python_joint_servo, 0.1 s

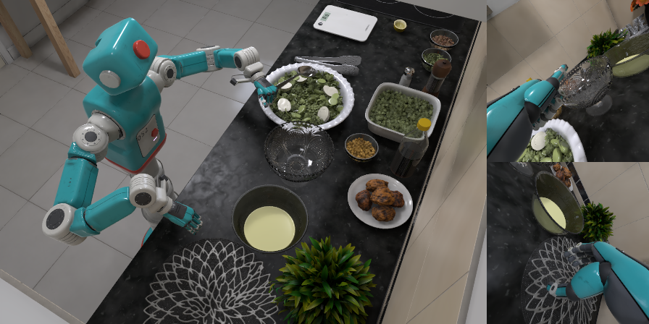R joints 69 70 -49 123 -109 78 -146, 346 -188 1036, 0 0 -100, 97 26 0, 41, tips 10 6 82, 14 56 82, 3 56 82, -8 56 81, -18 58 72. L joints 18 63 9 117 82 -58 14, 367 215 1065, 31 -43 -85, -89 19 -41, 0, tips 43 -63 52, 15 -31 37, 3 -30 36, -8 -28 32, -19 -29 31. Torso joints 382. Camera 719 -502 1936, -31 49 -82, 88 48 -4
right.servo_j([1.208, 1.224, -0.856, 2.149, -1.895, 1.362, -2.544])
right.gripper.move(0.041)
right.move_thumb(0.010, 0.006, 0.082)
right.move_index(0.014, 0.056, 0.082)
right.move_middle(0.003, 0.056, 0.082)
right.move_ring(-0.008, 0.056, 0.081)
right.move_little(-0.018, 0.058, 0.072)
left.servo_j([0.310, 1.106, 0.158, 2.046, 1.427, -1.004, 0.251])
left.gripper.move(0.000)
left.move_thumb(0.043, -0.063, 0.052)
left.move_index(0.015, -0.031, 0.037)
left.move_middle(0.003, -0.030, 0.036)
left.move_ring(-0.008, -0.028, 0.032)
left.move_little(-0.019, -0.029, 0.031)
torso.move(0.382)

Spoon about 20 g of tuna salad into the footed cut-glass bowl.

right.move_thumb(0.010, 0.005, 0.082)
right.move_index(0.014, 0.055, 0.083)
left.servo_j([0.484, 1.109, 0.113, 2.046, 1.565, -1.058, 0.380])
left.move_index(0.016, -0.033, 0.037)
left.move_middle(0.003, -0.033, 0.034)
left.move_ring(-0.008, -0.029, 0.031)
left.move_little(-0.019, -0.030, 0.030)
